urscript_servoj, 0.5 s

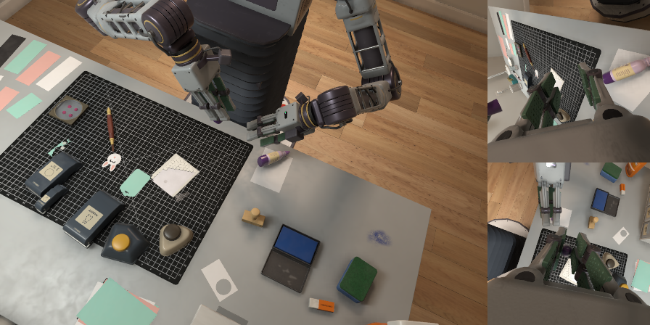R joints 67 11 -52 95 77 -93 161, 521 135 257, -1 51 -86, 100 2 0, 20. L joints 1 39 6 127 81 -93 62, 452 222 130, 16 -66 -73, -43 62 -65, 44. Torso joints 250. Camera 1008 352 929, -49 -14 -86, -42 90 9
servoj([1.1643, 0.1867, -0.9110, 1.6553, 1.3444, -1.6289, 2.8162]) # right
rq_move(209) # right
servoj([0.0200, 0.6817, 0.1058, 2.2208, 1.4143, -1.6275, 1.0898]) # left
rq_move(155) # left
set_torso([0.250])

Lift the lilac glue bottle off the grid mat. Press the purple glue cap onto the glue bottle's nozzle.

rq_move(255) # right
servoj([-0.0044, 0.7761, 0.1131, 2.2706, 1.3772, -1.6475, 0.7727]) # left
rq_move(134) # left
